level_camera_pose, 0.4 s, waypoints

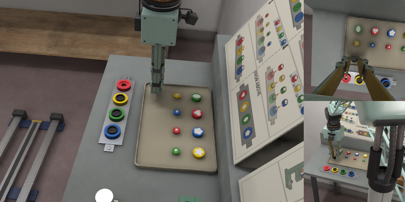R 33 579 673, 0 100 0, -10 0 -100, 25. Camera 635, 2 70 72, 100 -3 0
R508645418500600500490500400025

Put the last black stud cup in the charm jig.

R493642424500600500490500400000
